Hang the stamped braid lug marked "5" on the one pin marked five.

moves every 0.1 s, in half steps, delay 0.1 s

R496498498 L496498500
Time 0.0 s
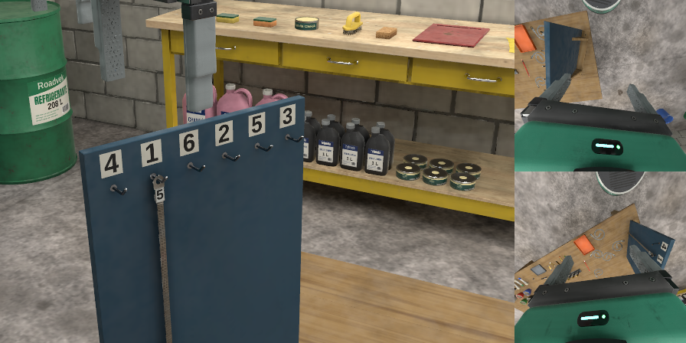C524 R479547396500600500431500572110e464498303 L436551494500600500430499571110e344509508

hold
R502498496502504501500
R509500491505508502500
R516502483509512504500e504516477
R523506478513518506500e501520470
R530510472516524507500e503530460
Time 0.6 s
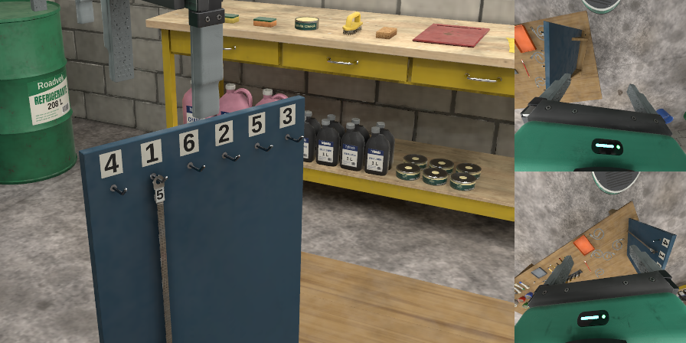C524 R482547394498600504435496576110e465501300 L435551494500600500430499571110e344509508

R534512469519528511500e504540451
R537518466520530513500e505550450
R542526466523532517500e507560446
R543532469524534520500e509568445
R542540470527536523500e510578448
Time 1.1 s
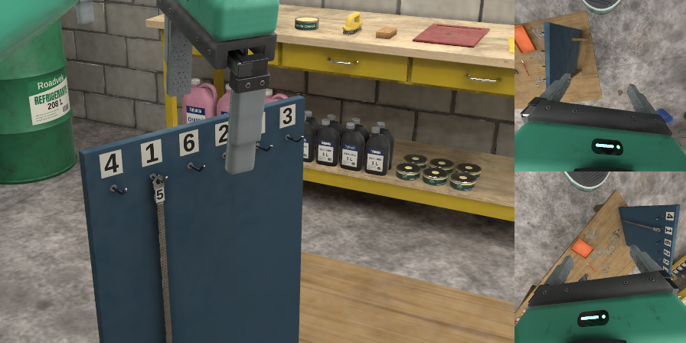C524 R492552385490596524459474587110e465513285 L435551494500600500430499571110e344509508

R538550478528536526500e511590450
R534558487528536530500e514598458
R529564500528534535500e518604469
R522568514527530536500
R513574530525528537500
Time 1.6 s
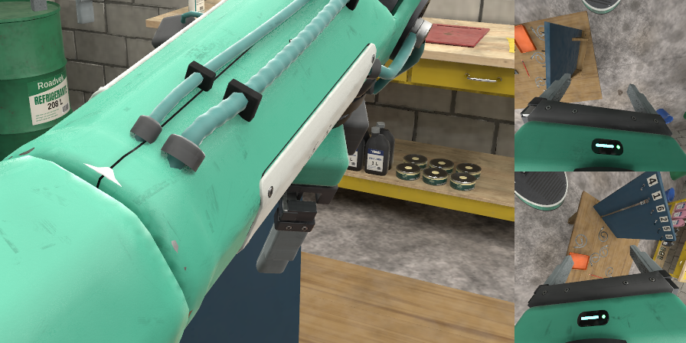C524 R504567380478582554500445584110e469540272 L435551494500600500430499571110e344509508

R503572547523524541500e528612506
R494572563522520545500e535622520
R486564575519518546500e535620535
R480558588515518549500e536612551
R472548601511516553500e538604563
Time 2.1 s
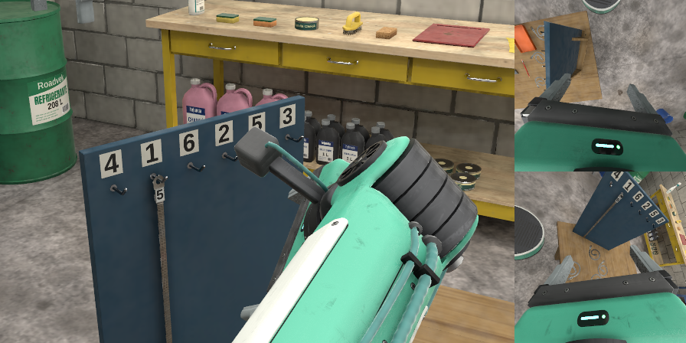C524 R505587395464556575542438566110e476570275 L435551494500600500430499571110e343509508

R467536608505514553500e537588574
R460528609502510549500e535576579
R451524609500506548500e531568582
R446518605498502543500e530552584
R442512601495500540500e528540585 L496498498
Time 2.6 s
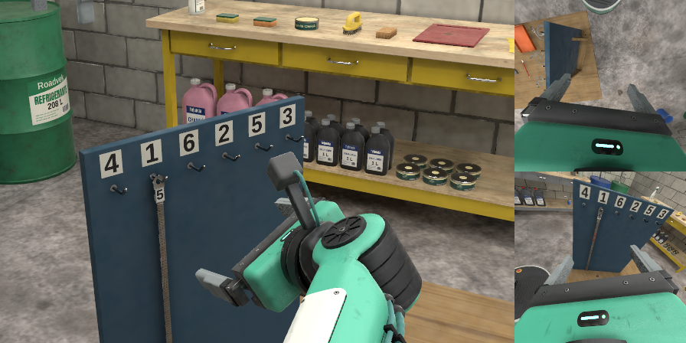C524 R496598424452531582574464557110e486593294 L435551494500600500430499571110e343509508

R442506590493500534500e523532580
R442504579492498527500e519526574
R448500567493498521500e516516566
R453498556494498519500e513510559
R461500542493498515500e509508548
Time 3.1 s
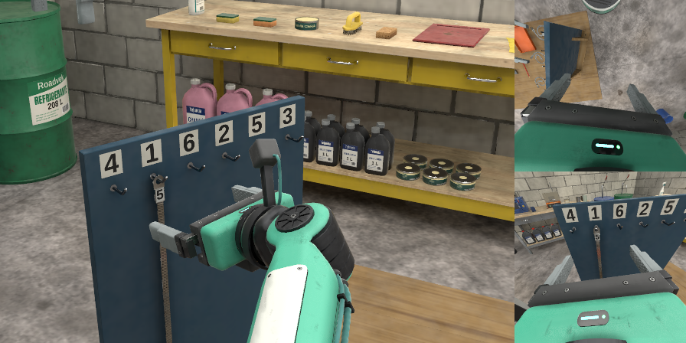C524 R482601448443520580580491560110e492601314 L436551494500600500430499571110e344509508

R472500529496498509500e506506536
R481498518498498505500e505504524
hold
hold
hold
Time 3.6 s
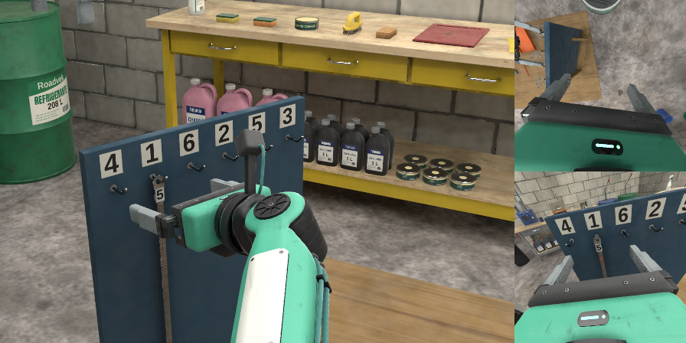C524 R475601456440518578579500561110e493602321 L435551494500600500430499571110e344509508

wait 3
R496496500
R494496499
hold
R496498500
hold
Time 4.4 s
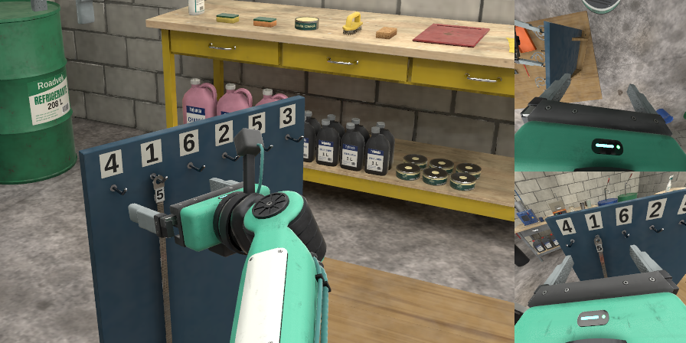C524 R475601455440518578579500561110e493602321 L435551494500600500430499571110e344509508

R497498501500500500460
R495498502500500500460
R491500505500500500460
R484504512500500500460
R478506521500500500464
R473506525
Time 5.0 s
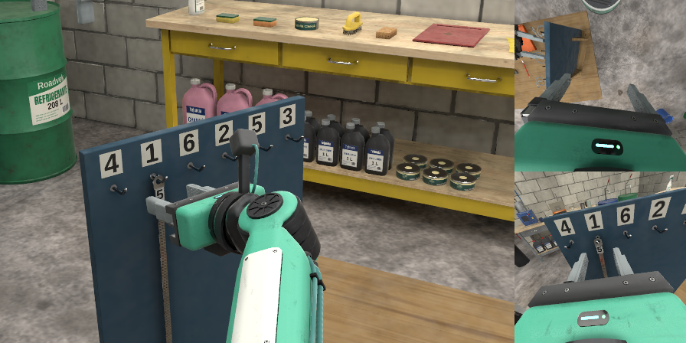C524 R473602457440517578579500561039e493603323 L436551494500600500430499571110e344509508

R472504527
R479502521
R485502513
R490500507
hold
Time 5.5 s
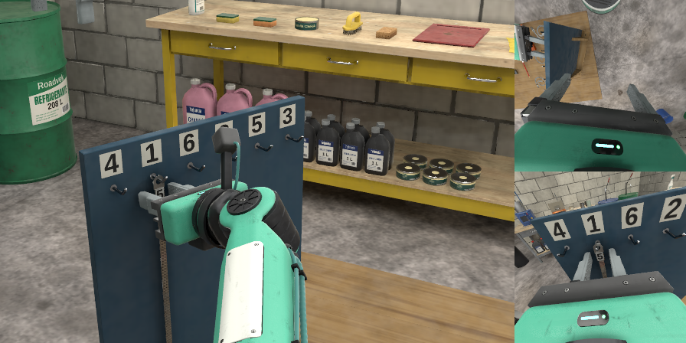C524 R468603463439517578579500561034e493604328 L435551494500600500430499571110e344509508

hold
R498498499500500500466
hold
hold
hold
hold
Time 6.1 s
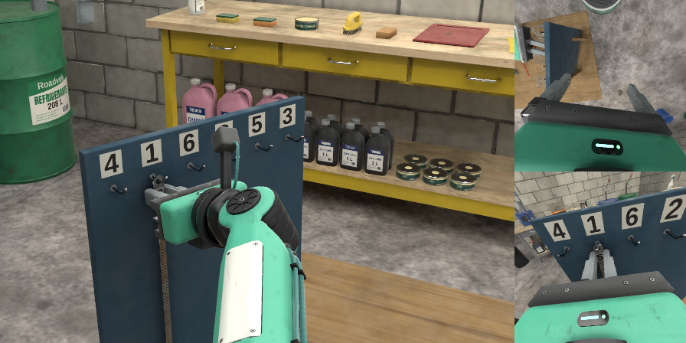C524 R468603463439517578579500562013e493605328 L435551494500600500430499571110e344509508

R500498496494500495500
R505498489483500488500
R507498485479500484500
R507498484480500482500
R508494486481500485500
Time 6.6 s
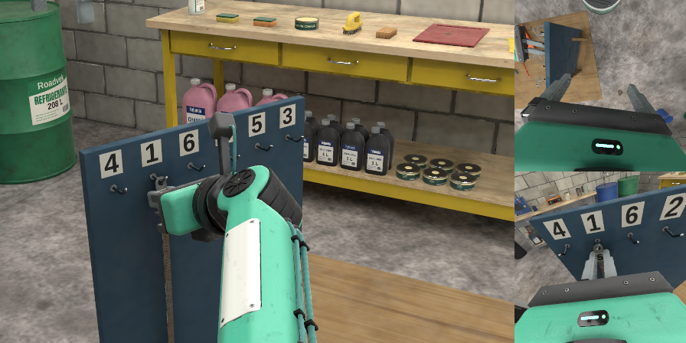C524 R470603462441529575579501561013e496598328 L435551494500600500430499571110e344509508

R507488485482500487500
R507486485489500491500e508466501
R506484487
R508486488
R510484487
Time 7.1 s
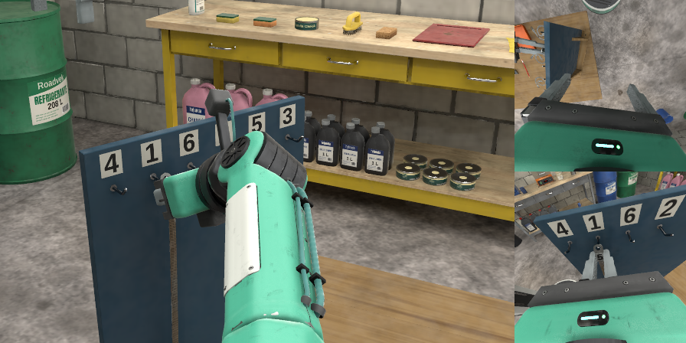C524 R473601458445544571579500561013e498588326 L435551494500600500430499571110e344509508

R522484495
R537486506
R552490526
R563494546
R570498560
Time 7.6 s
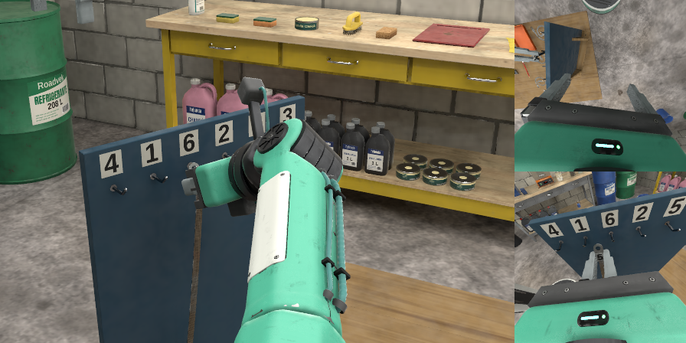C524 R481598459444543571579500562013e498588329 L435551494500600501430499571110e344509508

R571502567
R570502569e500496592
R566502569e497490595
R555502558e493492584
R540502542e493492569
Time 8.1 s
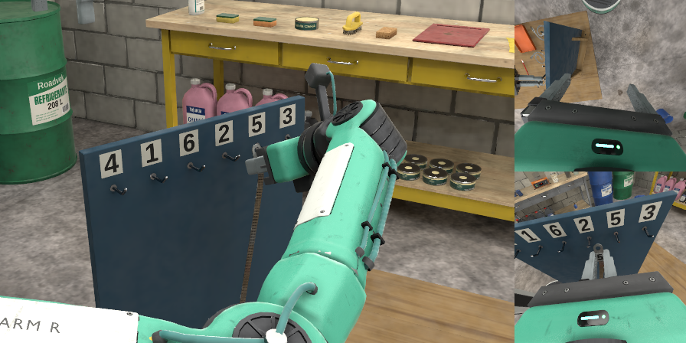C524 R501599476444543571579501562013e499588351 L436551494500600500430499571110e344509508

R524498524
R510498511
hold
hold
hold
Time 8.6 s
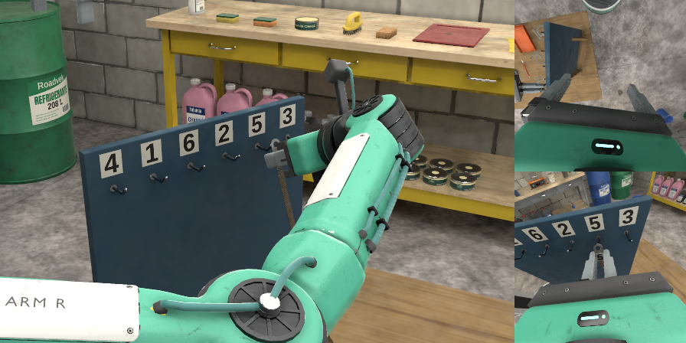C524 R508599483445544571579501561013e498587360 L435551494500600500430499571110e343509508

R498498499
hold
hold
hold
hold
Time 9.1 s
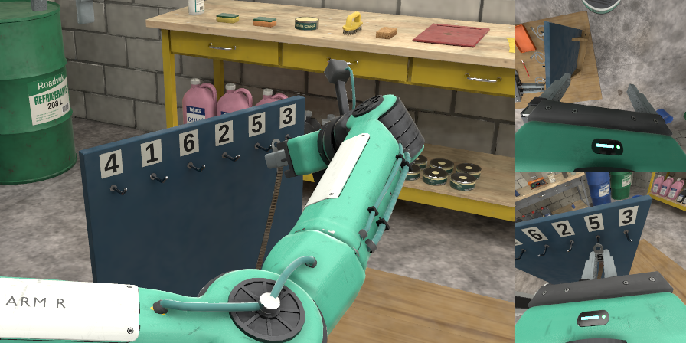C524 R508599483445544571579501561013e498587360 L435551494500600500430499571110e343509508

hold
hold
hold
hold
hold
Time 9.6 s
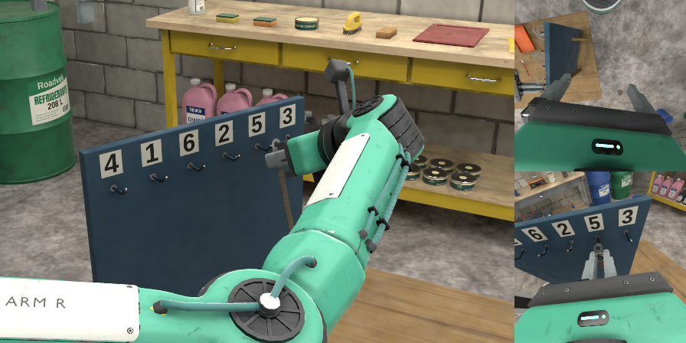C524 R508599483445544571579501561013e498587360 L435551494500600500430499571110e343509508

hold
hold
hold
hold
hold
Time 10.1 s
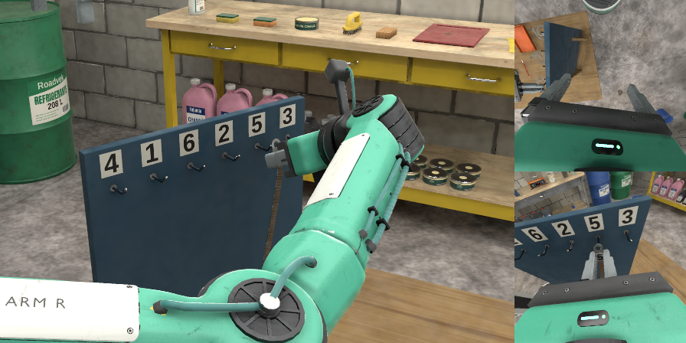C524 R508599483445544571579501561013e498587360 L435551494500600500430499571110e343509508

hold
hold
hold
hold
hold
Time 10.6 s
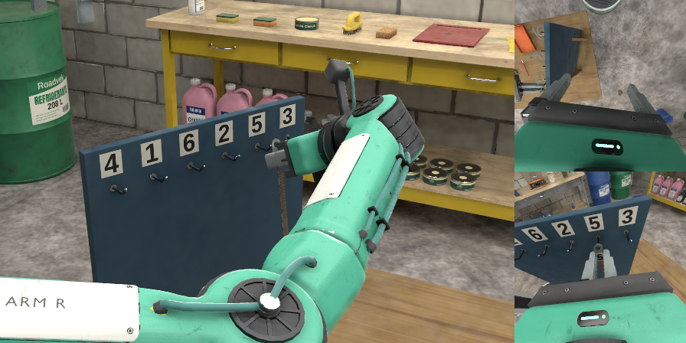C524 R508599483445544571579501561013e498587360 L435551494500600500430499571110e343509508

hold
hold
hold
hold
hold
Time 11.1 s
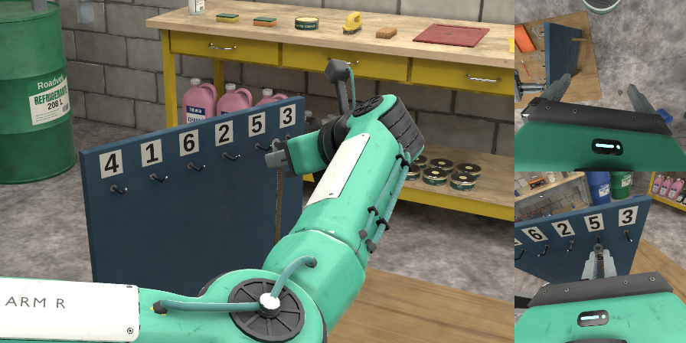C524 R508599483445544571579501561013e498587360 L435551494500600500430499571110e343509508

hold
hold
hold
hold
hold
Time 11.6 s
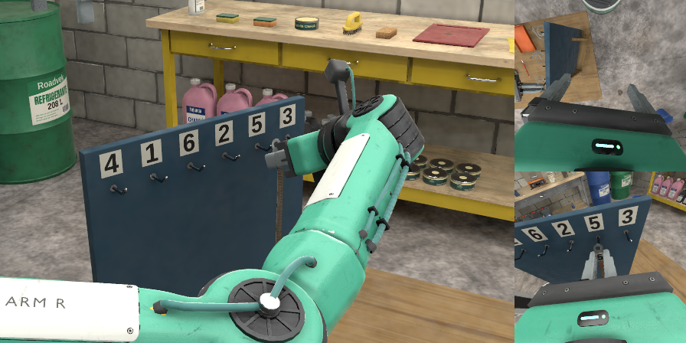C524 R508599483445544571579501561013e498587360 L435551494500600500430499571110e343509508

hold
hold
hold
hold
hold
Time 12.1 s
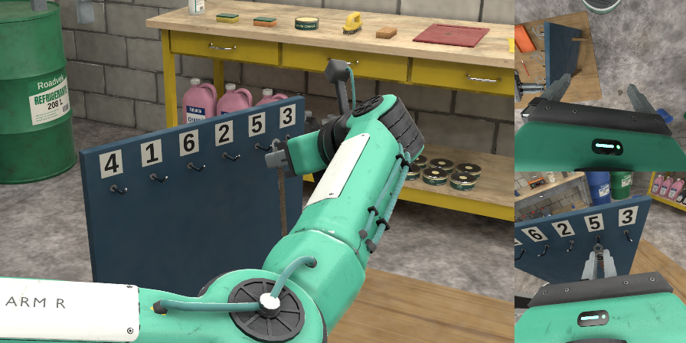C524 R508599483445544571579501561013e498587360 L435551494500600500430499571110e343509508

hold
hold
hold
hold
hold
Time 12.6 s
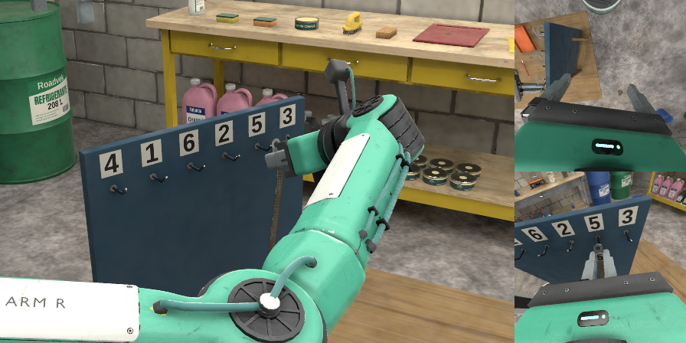C524 R508599483445544571579501561013e498587360 L435551494500600500430499571110e343509508

hold
hold
hold
hold
hold
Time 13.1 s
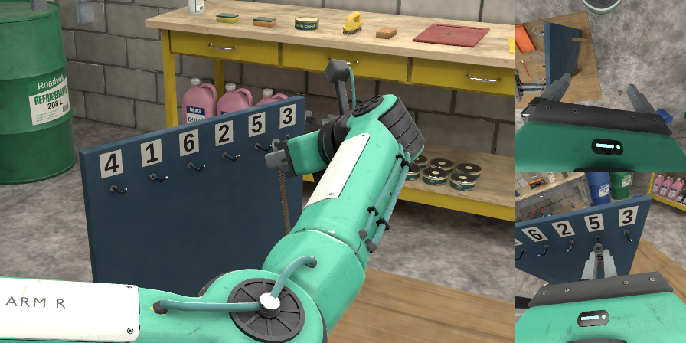C524 R508599483445544571579501561013e498587360 L435551494500600500430499571110e343509508

hold
hold
hold
hold
hold
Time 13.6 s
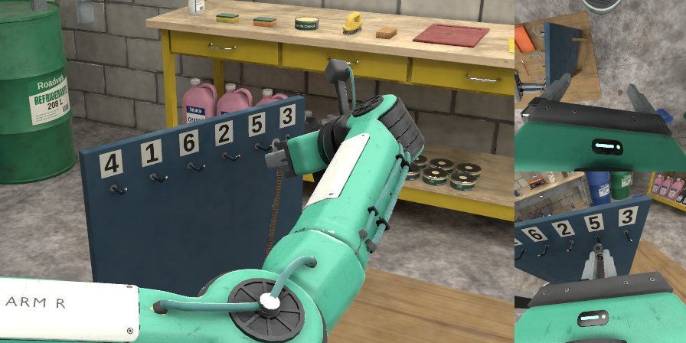C524 R508599483445544571579501561013e498587360 L435551494500600500430499571110e343509508

hold
hold
hold
hold
R494498504
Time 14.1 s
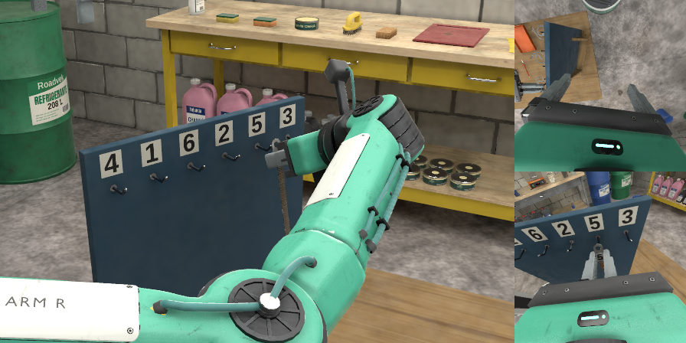C524 R508599483445544571579501561013e498587360 L435551494500600500430499571110e343509508

R490500507
R490504508
R490506507
R490506507
R490508508
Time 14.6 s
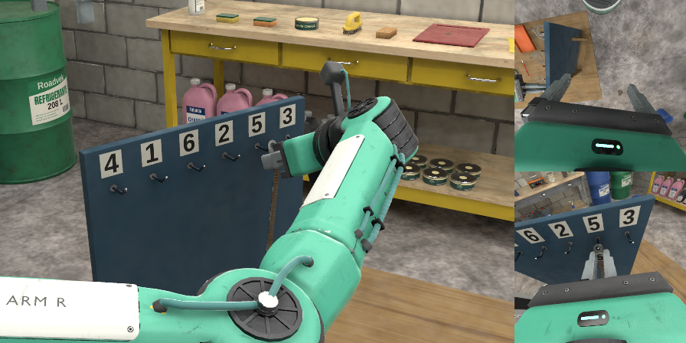C524 R507601485445544571579501561013e498587361 L435551494500600500430499571110e343509508

R487510510505500502500
R486508511512500508500
R488502512518500514500
R487498514522500519500
R487498514523500517500
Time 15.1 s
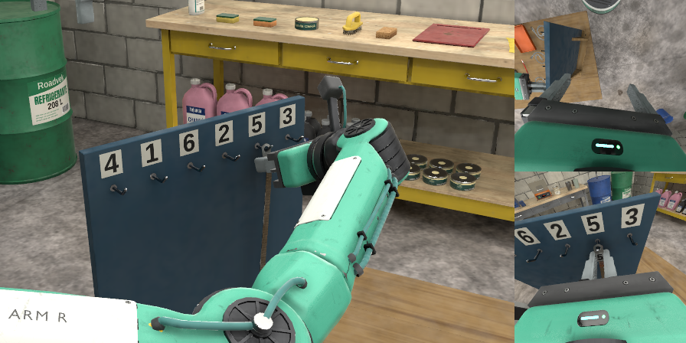C524 R504603488442532575579501562013e496593363 L435551494500600500430499571110e343509508

R486500511519500515500
R491498505511502509500
R496498500
hold
hold
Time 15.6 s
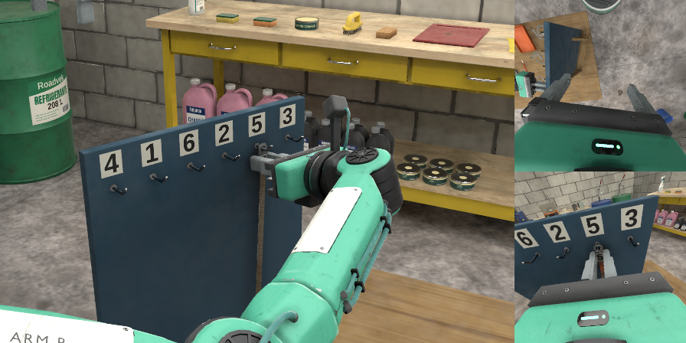C524 R503603490440518578579501561013e493601364 L435551494500600500430499571110e343509508

hold
hold
hold
hold
hold
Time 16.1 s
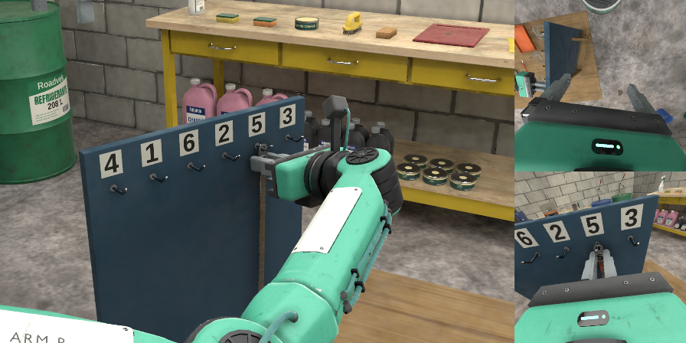C524 R503603490440518578579501561013e493601364 L435551494500600500430499571110e343509508

hold
hold
R496498498502500501540
R496498498502500501540
R496498498500500500540
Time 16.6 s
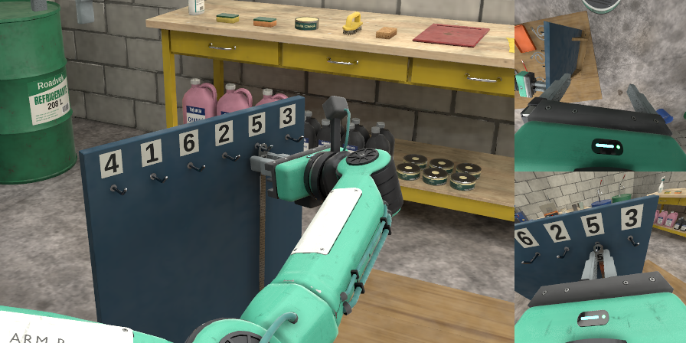C524 R502603490440517578579501561023e493601364 L435551494500600500430499571110e343509508

R496496498500500500526
hold
R498498499
hold
R501498492
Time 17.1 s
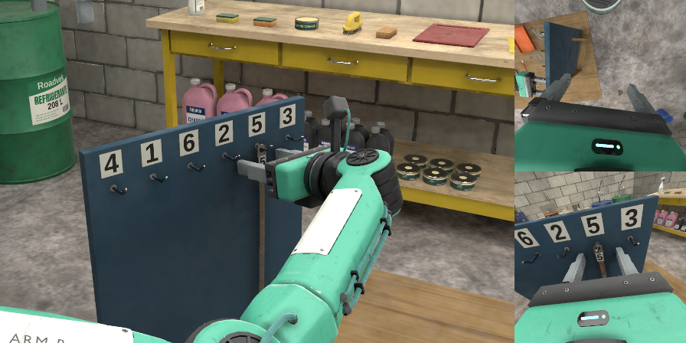C524 R503603490440517578579501561060e493601364 L435551494500600500430499571110e343509508

R508498482
R522496466
R535492452e510486478
R546486437
R552482429
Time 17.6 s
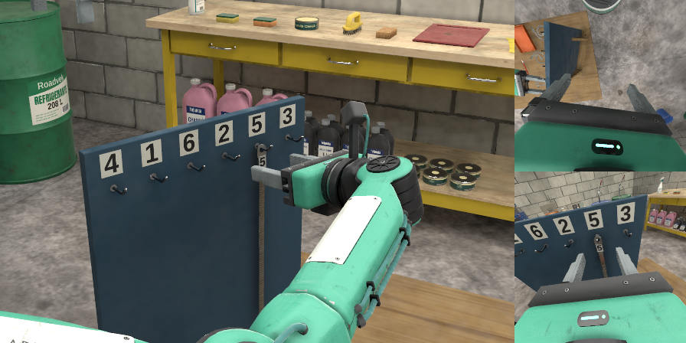C524 R509602482440517578579501561060e494600359 L435551494500600500430499571110e343509508

R547478434
R536476448
R524480467499498497500
R511486481
R501492492500500500500
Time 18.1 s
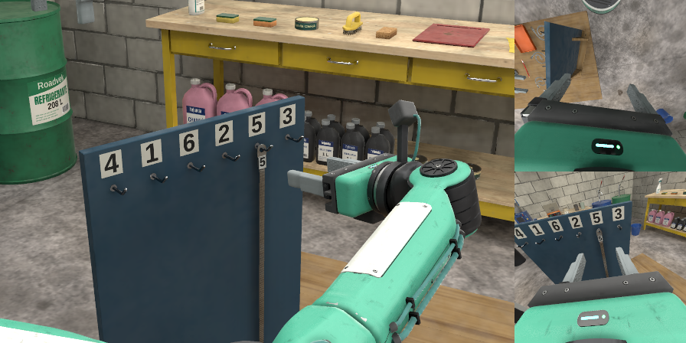C524 R520597468439518578579500561060e497597351 L436551494500600500430499571110e343509508

R499496497
hold
hold
hold
hold
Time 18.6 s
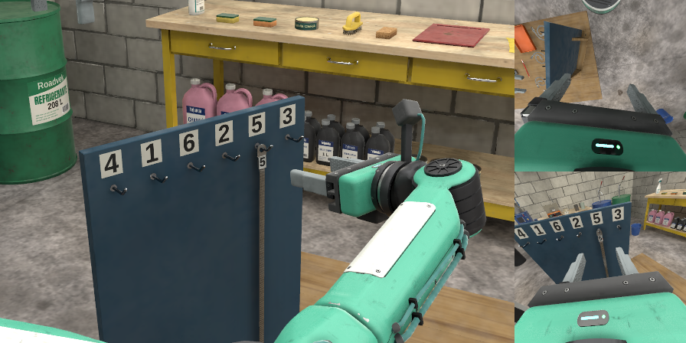C524 R520597467440518578579500561060e497596350 L436551494500600500430499571110e343509508

hold
hold
hold
hold
hold
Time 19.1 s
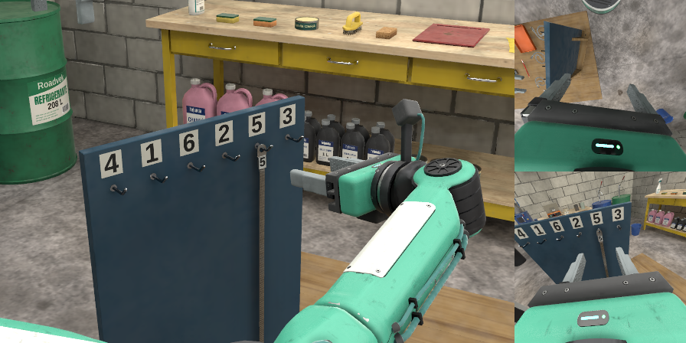C524 R520597467440518578579500561060e497596350 L436551494500600500430499571110e343509508

done
